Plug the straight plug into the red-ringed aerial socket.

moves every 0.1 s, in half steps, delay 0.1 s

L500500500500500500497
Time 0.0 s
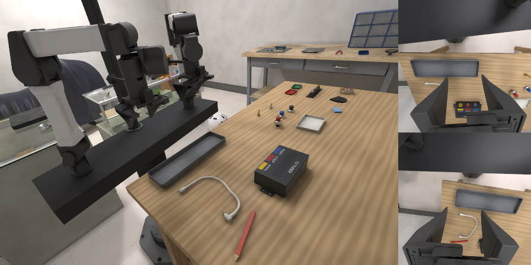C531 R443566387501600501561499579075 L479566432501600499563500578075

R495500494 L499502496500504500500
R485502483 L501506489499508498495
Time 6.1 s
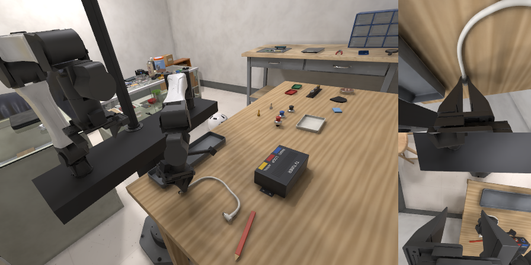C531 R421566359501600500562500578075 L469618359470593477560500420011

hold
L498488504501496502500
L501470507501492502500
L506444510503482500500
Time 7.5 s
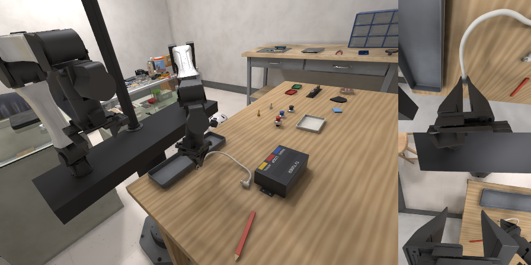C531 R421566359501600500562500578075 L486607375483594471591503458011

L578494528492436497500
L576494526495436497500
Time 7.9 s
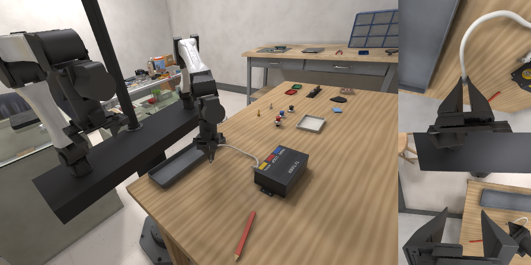C531 R421566359501600500562500578075 L497608382493594467599503486011

L572498522496436498500
L571498520496436498500
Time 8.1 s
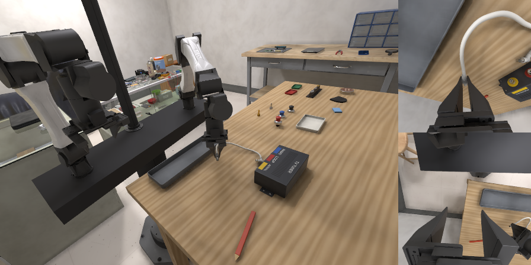C531 R421566359501600500562500578075 L502608384498594466600502500011

L571498517496436498500
L570498516497436497500
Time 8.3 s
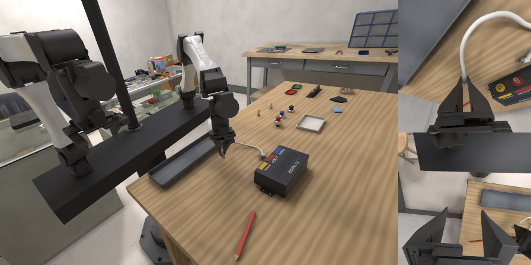C531 R421566359501600500562500578075 L507608387503594466599502515011

L569498514497434497500
L569500514499434498500
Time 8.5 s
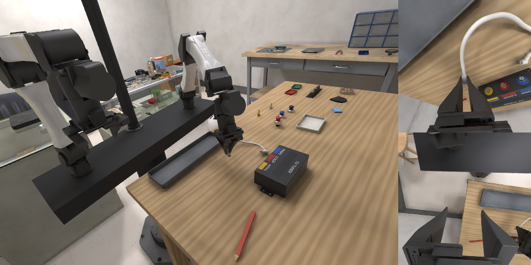C531 R421566359501600500562500578075 L512608388508594467596502529011

L569502514499436498500
L566506511500440500500
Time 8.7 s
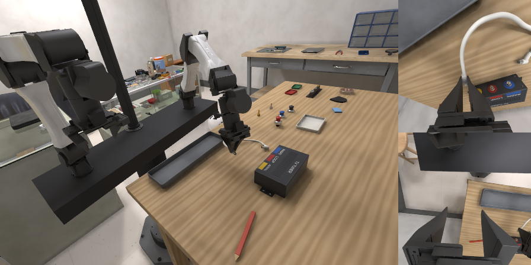C531 R421566359501600500562500578075 L517608390513594468590502543011

L560512511500446500500
L557518501503456500500
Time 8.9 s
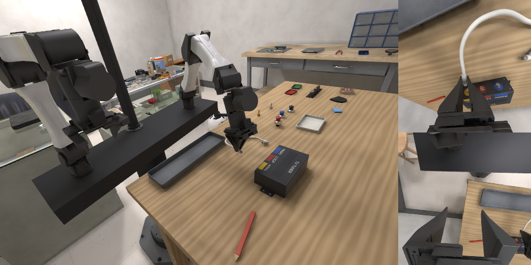C531 R421566359501600500562500578075 L522608390517594469584502555011

L551524495506466500500
L543528489
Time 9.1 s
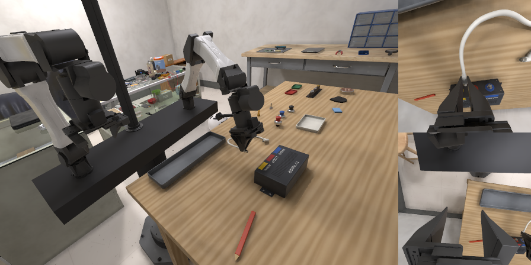C531 R421566359501600500562500578075 L527609390521593471577503564011

L532526491
L519520497
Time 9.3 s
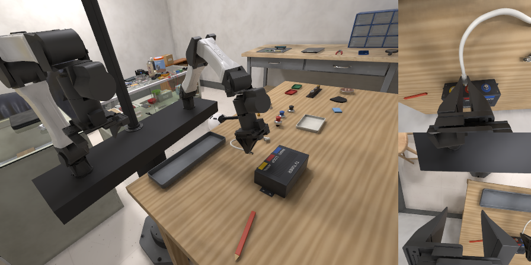C531 R421566359501600500562500578075 L531611388523593473573502569011

hold
hold
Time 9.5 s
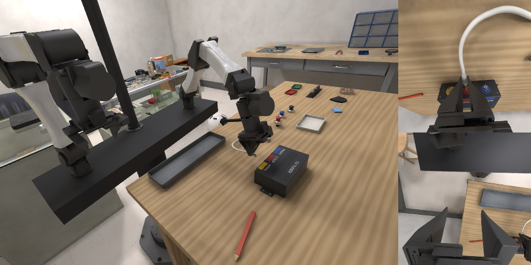C531 R421566359501600500562500578075 L533612387523594474571502570011

hold
L501504507
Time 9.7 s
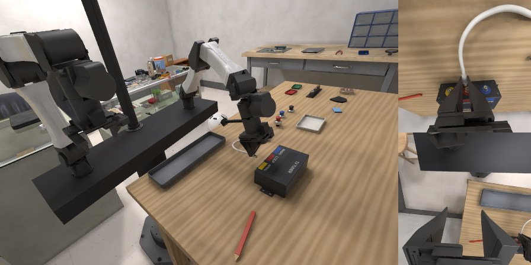C531 R421566359501600500562500578075 L533613387523594474571502570011

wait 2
L507508499501500502500
L512510492503502503500
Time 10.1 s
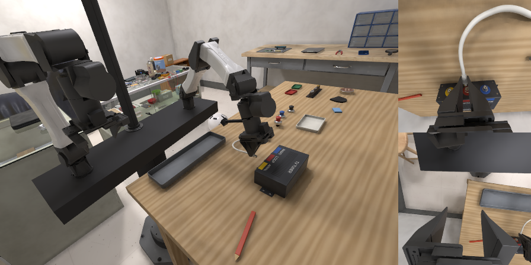C531 R421566359501600500562500578075 L533613387523594474571502570011

L518512487
L518510487
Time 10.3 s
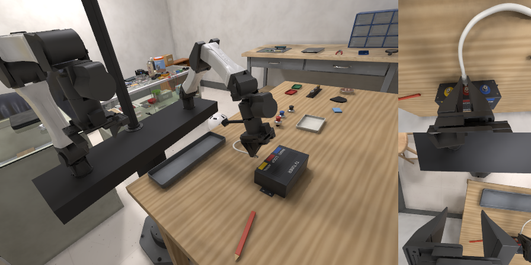C531 R421566359501600500562500578075 L534613386523594474571502571011

L513508494
L510506496
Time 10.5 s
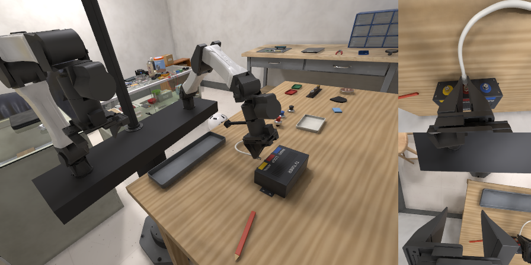C531 R421566359501600500562500578075 L536614385523594474571502571011

hold
hold
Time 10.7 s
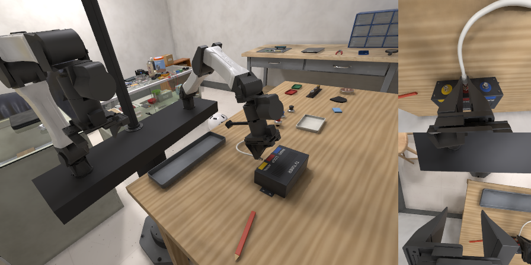C531 R421566359501600500562500578075 L537614384523594474571502571011

hold
hold
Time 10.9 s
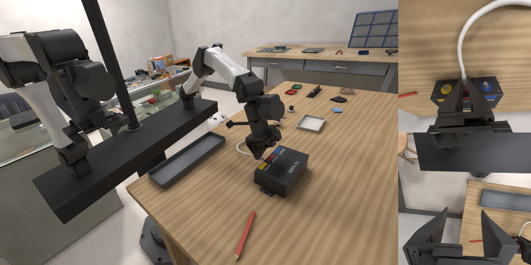C531 R421566359501600500562500578075 L538614384523594474571502570011

hold
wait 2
L500506500
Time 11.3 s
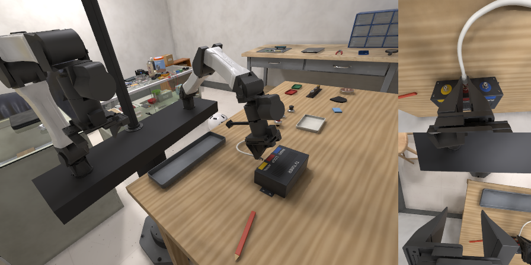C531 R421566359501600500562500578075 L537614384523594475571502570011

L502506499
L503506497
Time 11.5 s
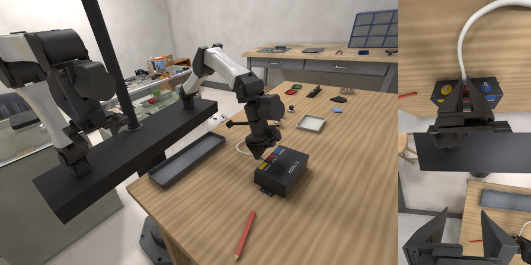C531 R421566359501600500562500578075 L538614384523594475571502570011

L504506499
L503506500
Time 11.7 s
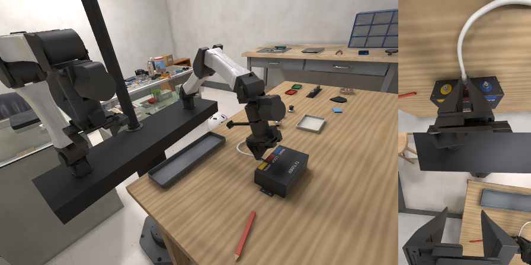C531 R421566359501600500562500578075 L538614383523594474571502570011

L502506499
L496506498
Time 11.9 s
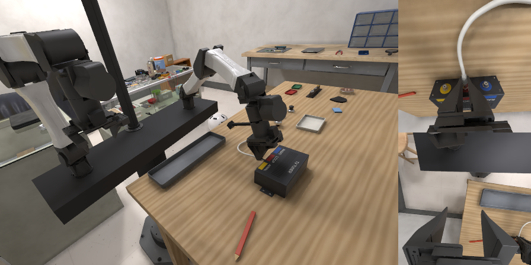C531 R421566359501600500562500578075 L538614383522594474571502570011

L495506497
L498504494500500500500
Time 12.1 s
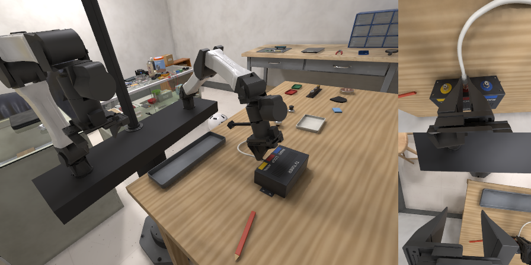C531 R421566359501600500562500578075 L538614382522594475571502570011

L502502490497498500500
L511498482493498495500
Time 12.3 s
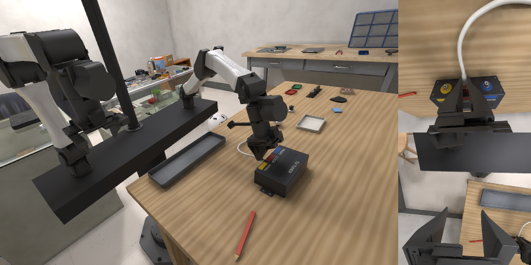C531 R421566359501600500562500578075 L538614382522594475571502570011

L517494474489496494500
L522494470486496491500
L522494467
L522494467
L522494467486498491500
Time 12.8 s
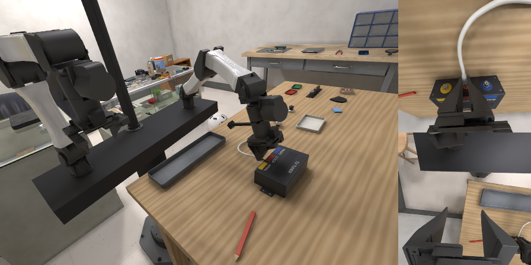C531 R421566359501600500562500578075 L538614382522594475571502570011

hold
hold
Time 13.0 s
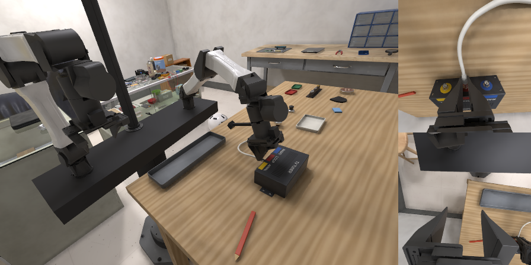C531 R421566359501600500562500578075 L539614382523594475571502571011

L534486454480496483500
L548478439473496478500
L567466422464494471500
L584454405457494463500
L593446391452494457500
L598438381448492453500
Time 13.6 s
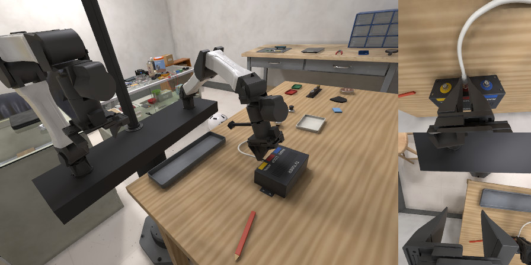C531 R421566359501600500562500578075 L539614381523594474571502571011

L601434379448492447500
L601432376450490446500
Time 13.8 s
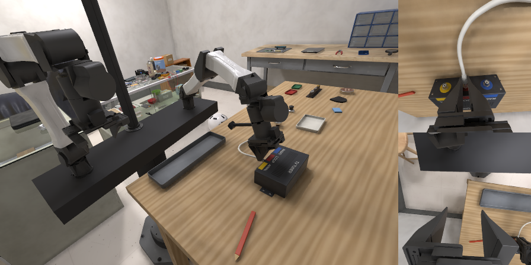C531 R421566359501600500562500578075 L540614381524594474570501571011

L601434376453490443500
L595434378455490443500
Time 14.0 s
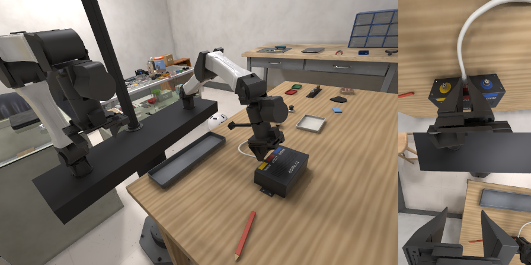C531 R421566359501600500562500578075 L541614380527593475570499571011

L592436381455490443500
L592438381455490443500
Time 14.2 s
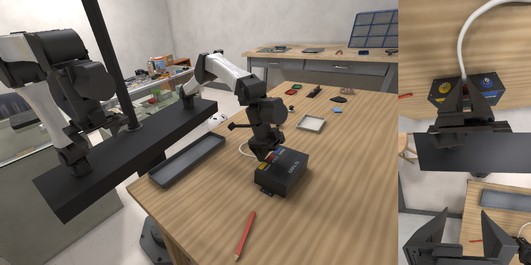C531 R421566359501600500562500578075 L541613380529593478570495571011

L592440381454490447500
L589442384454492450500
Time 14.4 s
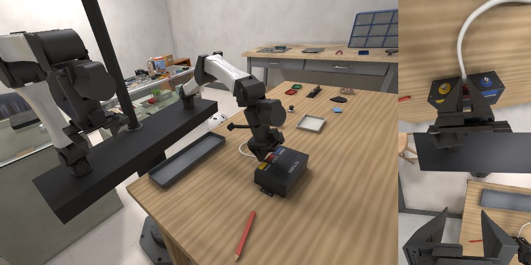C531 R421566359501600500562500578075 L541613380532593481570490571011

L573456401460494461500
L553472421469496471500
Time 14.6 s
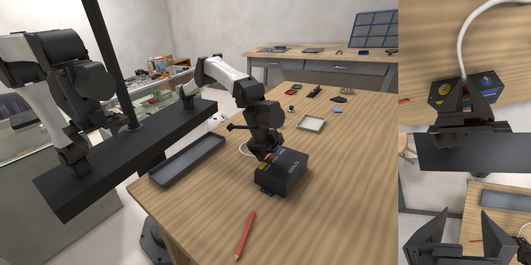C531 R421566359501600500562500578075 L541613380534593484570487571011

L530486447480498483500
L512498471489500494500
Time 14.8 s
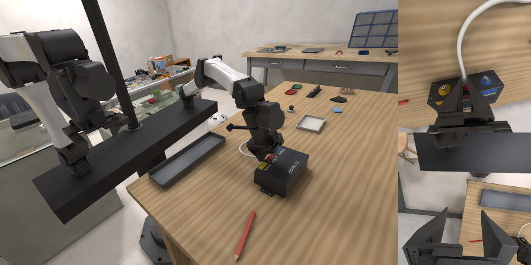C531 R421566359501600500562500578075 L541614380535593485570485570011

L497502487496500501500
L487508503502500506500
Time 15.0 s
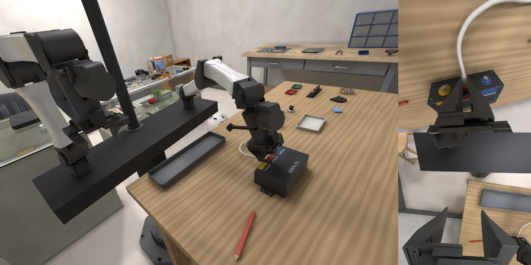C531 R421566359501600500562500578075 L540614381535593486570484570011

L473510518509502511500
L464514532515502517500
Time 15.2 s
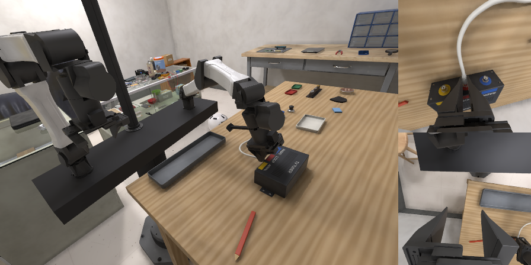C531 R421566359501600500562500578075 L540614381534593487570484570011

L465514536
L470514532
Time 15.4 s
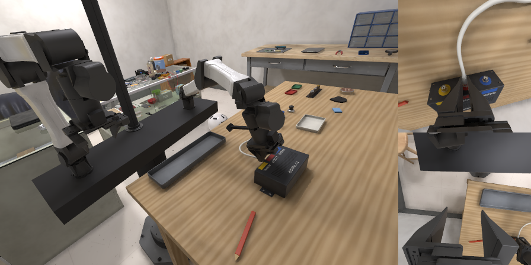C531 R421566359501600500562500578075 L539614381534593487570484569011

L483510515507500508500
L496504498500500503500
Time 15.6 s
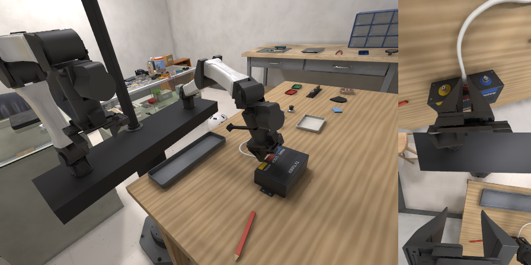C531 R421566359501600500562500578075 L539614381533593487571484569011

L499504496498500501500
L499504496498500501500
hold
hold
L500500500500500500500
hold
hold
hold
L500500500
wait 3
L499500498500500500519
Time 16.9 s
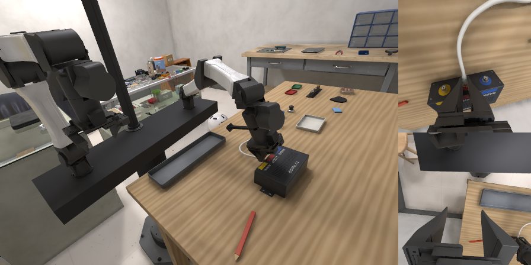C531 R421566359501600500562500578075 L540614381534593487570484570011

hold
hold
